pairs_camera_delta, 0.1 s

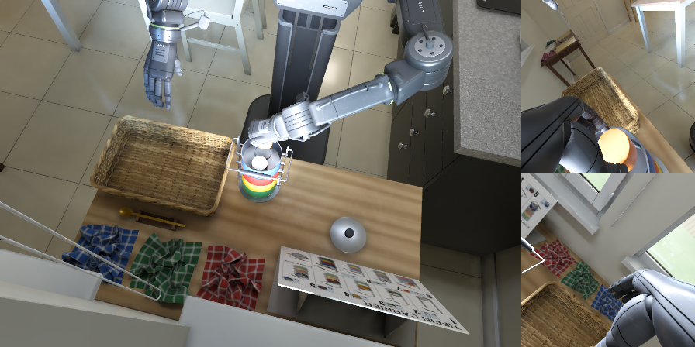R -206 -200 824, -4 42 91, -22 88 -42, 81, tips 13 -10 103, 18 89 104, 3 90 105, -11 90 102, -24 88 86. L 9 -99 947, 8 27 96, 97 18 -13, 25, tips 11 -11 104, 12 -62 105, 5 -37 53, -8 -36 47, -18 -35 43. Base. Camera 1069, 4 -42 -91

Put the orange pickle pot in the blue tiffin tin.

R: position x=+0 y=+0 z=+0 rotation rx=+0.1 ry=+0.0 rz=+0.0 | L: position x=-1 y=+9 z=+17 rotation rx=-0.3 ry=-0.2 rz=+0.0 grip=-15 thumb thumb_x=+1 thumb_y=-19 thumb_z=-4 index index_x=+3 index_y=+18 index_z=-4 middle middle_x=+0 middle_y=+0 middle_z=+0 ring ring_x=+0 ring_y=+1 ring_z=+0 little little_x=+0 little_y=+0 little_z=+0 | base forward=+0 left=+0 turn_left=+0.0
